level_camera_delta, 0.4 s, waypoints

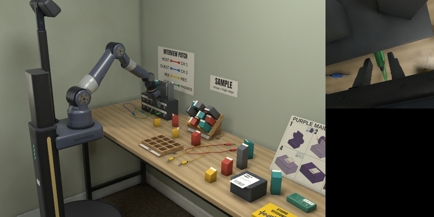R -43 784 2441, 27 94 21, 60 0 -80, 34. Base. Camera 884, 0 31 95, 100 1 0

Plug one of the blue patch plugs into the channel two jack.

R491474496500502500506
